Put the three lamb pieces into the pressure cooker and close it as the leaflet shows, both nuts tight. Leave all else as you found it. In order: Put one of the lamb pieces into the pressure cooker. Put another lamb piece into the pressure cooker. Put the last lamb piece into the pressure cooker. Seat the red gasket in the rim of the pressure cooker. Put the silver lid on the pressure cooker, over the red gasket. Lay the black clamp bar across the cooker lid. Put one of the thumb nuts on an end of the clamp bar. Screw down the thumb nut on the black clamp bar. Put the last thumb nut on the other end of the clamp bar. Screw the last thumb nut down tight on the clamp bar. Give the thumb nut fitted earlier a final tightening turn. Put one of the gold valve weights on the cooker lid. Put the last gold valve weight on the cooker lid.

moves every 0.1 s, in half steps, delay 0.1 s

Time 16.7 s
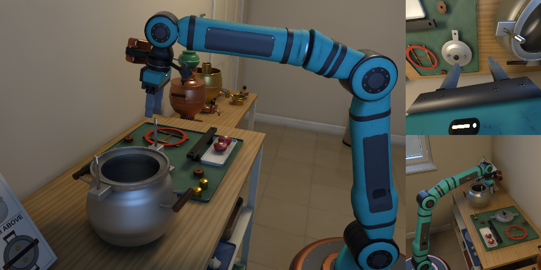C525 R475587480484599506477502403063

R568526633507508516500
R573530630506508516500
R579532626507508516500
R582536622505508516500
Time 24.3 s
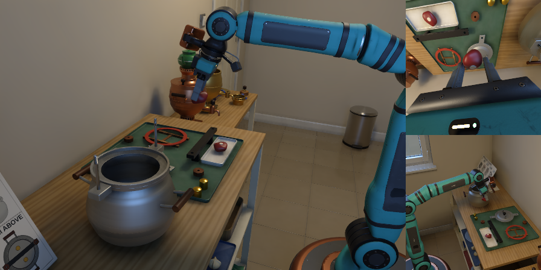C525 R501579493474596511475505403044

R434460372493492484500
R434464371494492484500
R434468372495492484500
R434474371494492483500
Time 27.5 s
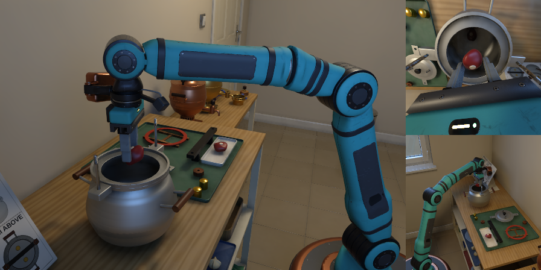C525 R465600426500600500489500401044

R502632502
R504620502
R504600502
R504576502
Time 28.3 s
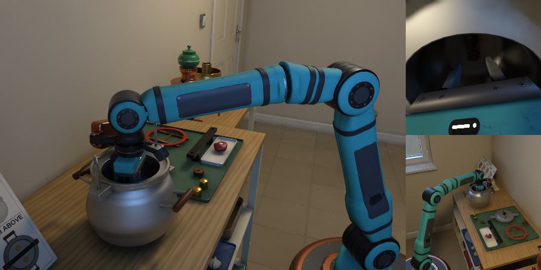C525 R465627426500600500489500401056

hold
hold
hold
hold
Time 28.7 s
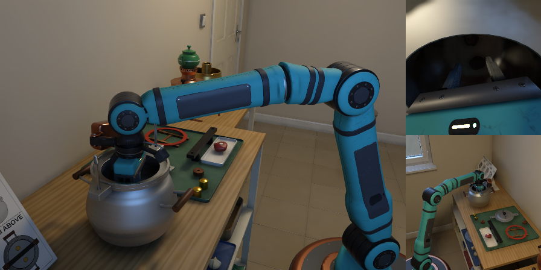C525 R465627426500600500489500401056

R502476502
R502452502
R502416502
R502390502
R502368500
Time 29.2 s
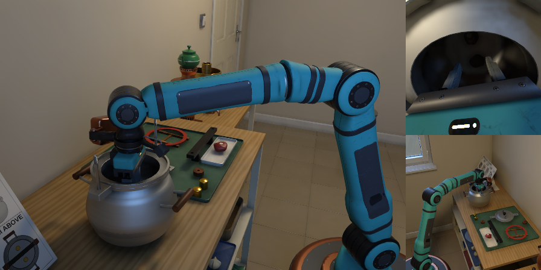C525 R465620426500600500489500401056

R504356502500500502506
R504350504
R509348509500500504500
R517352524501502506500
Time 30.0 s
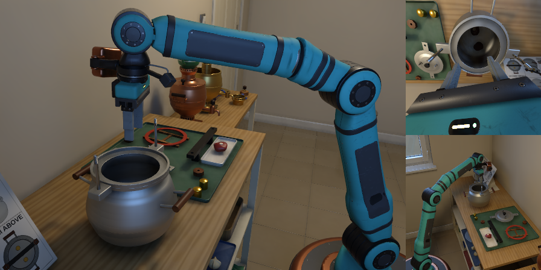C525 R469578432494600502487501401062

R576466618509506525500
R579494622508508528500
R579514624508508528500
R581530623508508529500
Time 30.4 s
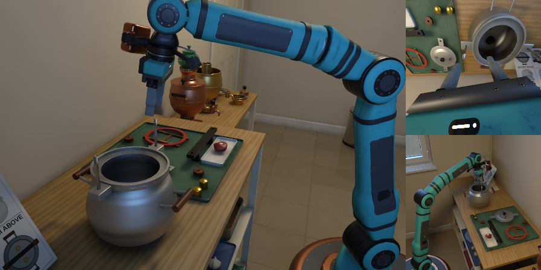C525 R480573450481598506483503401062

R579540622509508528500
R577548620509508529500
R575554619509508527500
R573558616508508528500
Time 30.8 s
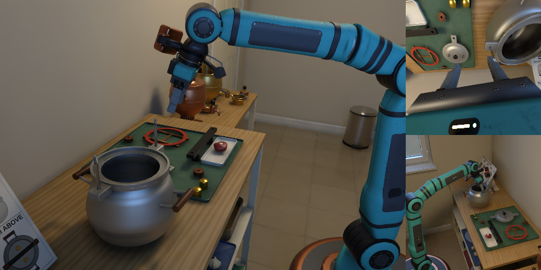C525 R492579468467594511478504402062

R573562615508506528500
R574564611509506529500
R573568610508506529500
R571570608509508528500
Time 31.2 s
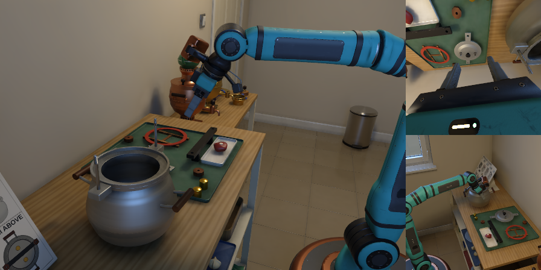C525 R502589486454587516474504403062

R570574608507508528500
R568576606506508528500
R569578606507506528500
R566578605505506528500
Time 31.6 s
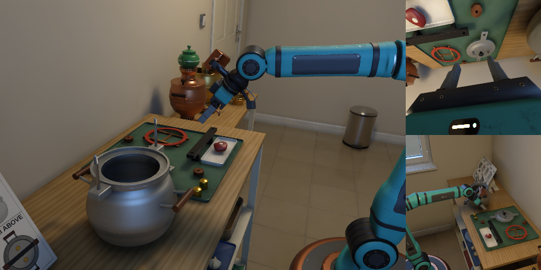C525 R513601502442579520470503405062

R566580605505506528500
R565582604506506526500
R565584602506506522500
R562582593505504516500
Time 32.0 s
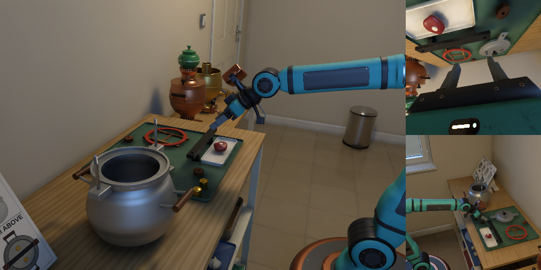C525 R522613518432569524468500405062

R554576584503504512500
R541564566
R527550548
R517532528
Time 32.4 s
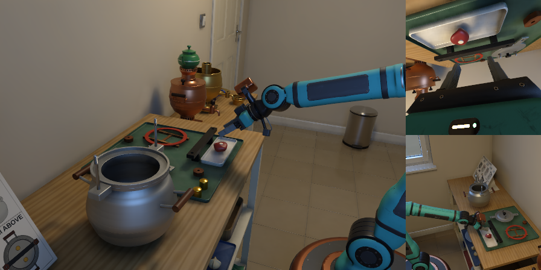C525 R530625531428564526466500406062

hold
hold
hold
hold
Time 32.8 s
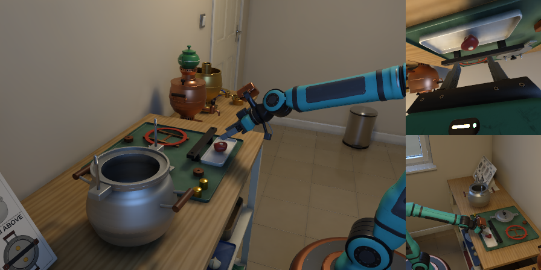C525 R531628533428564526466500406062

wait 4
R500498496
hold
hold
hold
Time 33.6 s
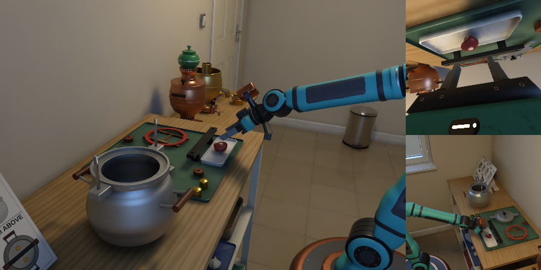C525 R531628533428564526466500406062

hold
R496512502500502498500
R489526505497506494500
R479546508497510490500
R475554511497512488500
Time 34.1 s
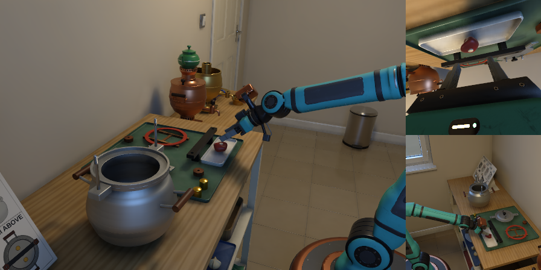C525 R530631534430566527464500407062

R477552509
R483544507497506494497
R487534506
R490526504500500500497
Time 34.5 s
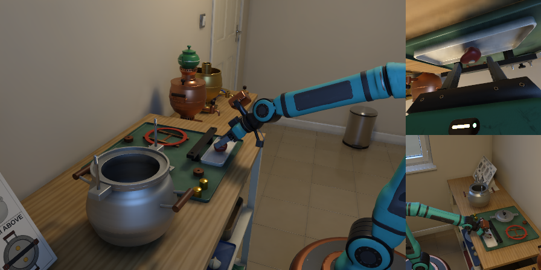C525 R526639535434569529460500408059

R494518503500500500500
R498508500500500500497
hold
R502498500500500500497
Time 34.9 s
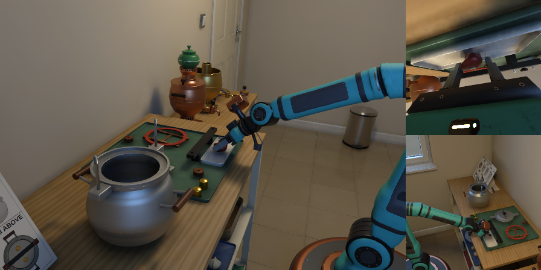C525 R525642535434570529460500408053

hold
R502498500500500500497
hold
R502498498500500500497
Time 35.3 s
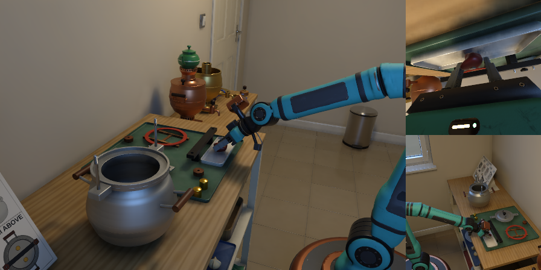C525 R526642535434570529460500408047

hold
R502498498500500500497
hold
hold
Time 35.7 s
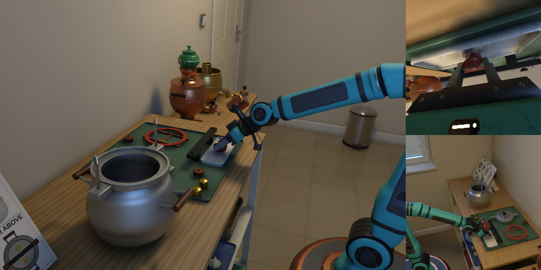C525 R526642535434570529460500408042

R500498500500500500497
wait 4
R500498500
hold
hold
R502476500
R502450500
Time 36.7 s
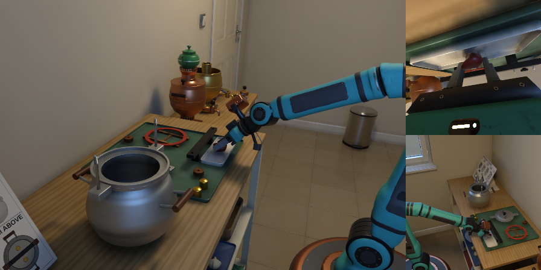C525 R525641535434570529460500408042

R499414496
R496386488500498498500
R488368474499498494500
R479362459498496490500
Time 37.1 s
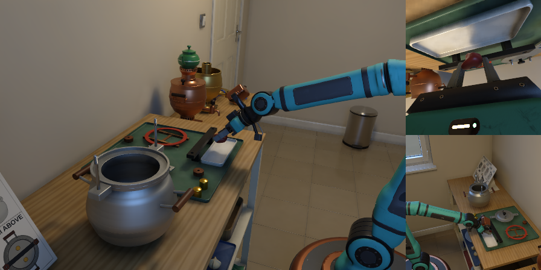C525 R524627534435570528460500408042

R470366440498496486500
R463372427497496482500
R457382415497494478500
R452390406496492474500
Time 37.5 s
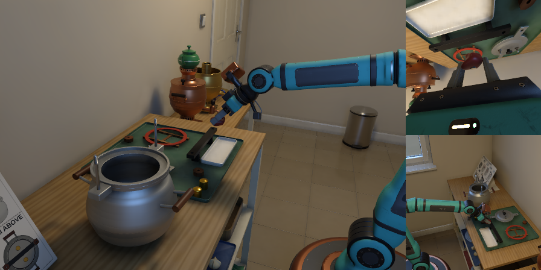C525 R519607524441576526462502407042

R448398398495492475500
R444404392495492474500
R441412388493492475500
R438418384493490475500
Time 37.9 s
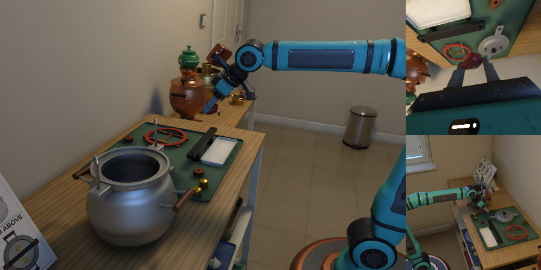C525 R511592509451584522467505406042

R436426381492490475500
R434430378492490474500
R433438375493490474500
R432442373492490474500
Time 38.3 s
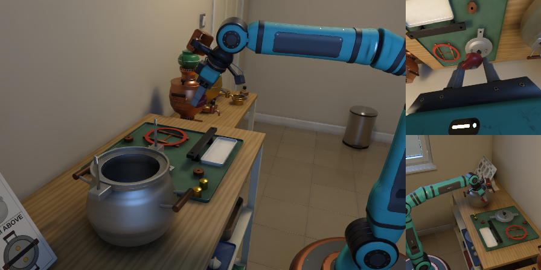C525 R501581490462591517472506404042

R432448369490490474500
R430452369491490474500
R430460367490490475500
R428468366490490474500
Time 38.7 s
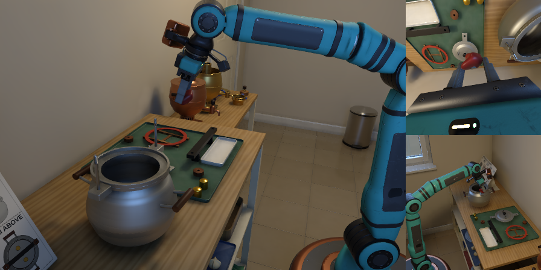C525 R490574471475596512477506403042

R427476365489490475500
R427484363491490474500
R427496364491490475500
R428508364490490476500
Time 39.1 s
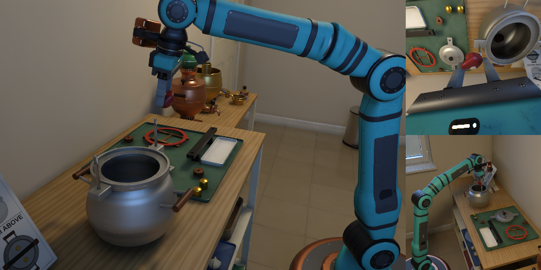C525 R479571450487599506483504402042

R431530371490490480500
R436550381490492482500
R448574405493494486500
R461586430
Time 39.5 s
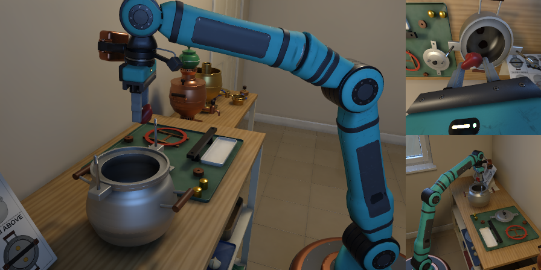C525 R468577431498600502488502401042

R478584459496498495500
R492566479
R499542492
hold
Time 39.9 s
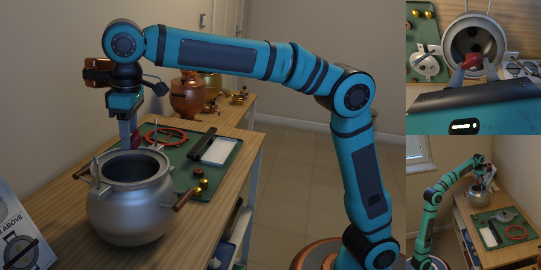C525 R465589426500600501489501401042

hold
hold
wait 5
R504496503
hold
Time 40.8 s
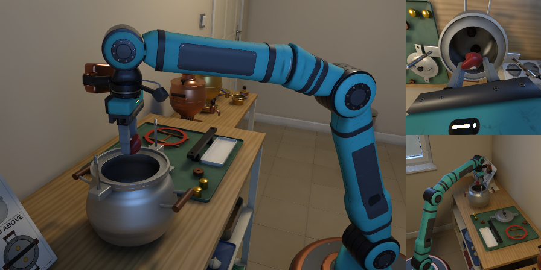C525 R465590425500600500489500401042

hold
R504518503
R504542501
R504578501
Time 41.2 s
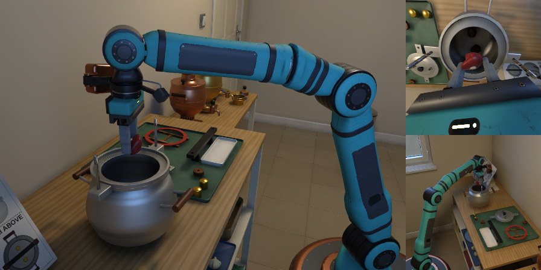C525 R465592426500600500489500401042

R502606502
R502626502
R502632502
R502620502
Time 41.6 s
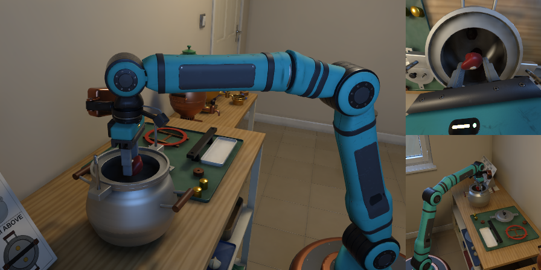C525 R465610426500600500489500401042

R504602502
R502576502
R502556502500500500514
R502532502
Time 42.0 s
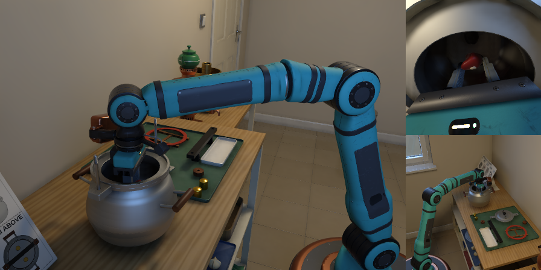C525 R465624426500600500489500401048

hold
hold
hold
hold
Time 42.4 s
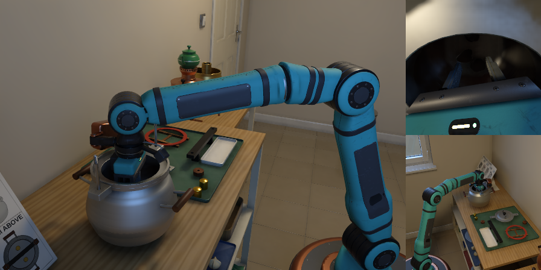C525 R465627426500600500489500401056

hold
hold
hold
hold
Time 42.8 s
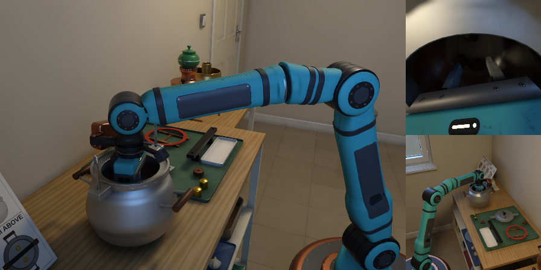C525 R465627426500600500489500401056

R502494500
R502476500
R502452502
R504418502
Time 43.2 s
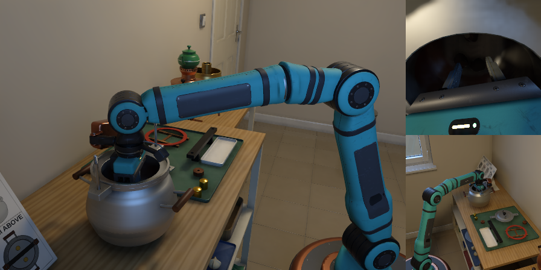C525 R465624426500600500489500401056

R504392504
R503370508500500502500
R502360516502502504497
R503368540505506507500
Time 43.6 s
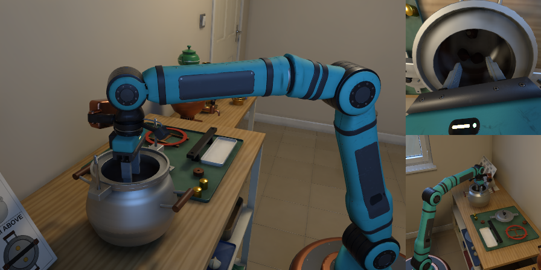C525 R465607427499600501489501401053

R504384566508510511497
R504416600512514516500
R503444626515516520497
R504474646518520524500
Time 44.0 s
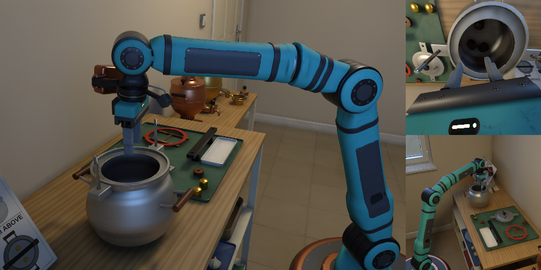C525 R465592439493600506482505402047

R503496652519522528497
R504514655520522531500
R503526654520522531497
R502536652519522531500
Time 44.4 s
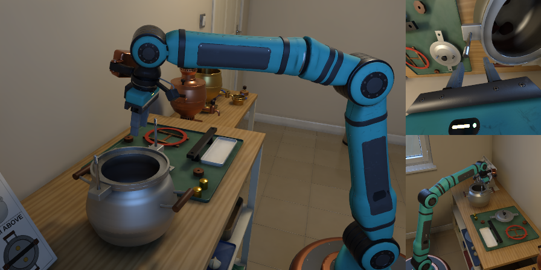C525 R465593462479596517470510405041

R501544650518522532497
R503550648518520534500
R502554646517520536497
R502556646515520536500
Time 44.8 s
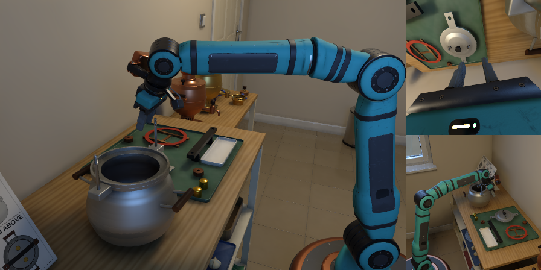C525 R465600485466590528458512410035

R502560643514520535497
R503562642514520535500
R503564639514518538497
R502566637513518538500
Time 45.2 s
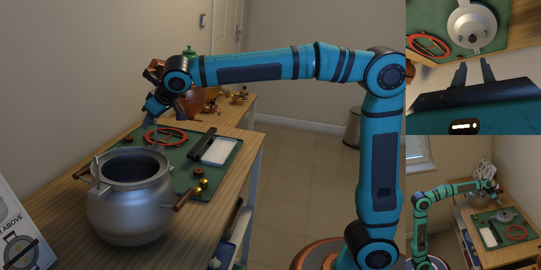C525 R465609506454580539446510416029

R503568636514516538500
R502572634511516535500
R500574630510514531500
R502572619508510525500
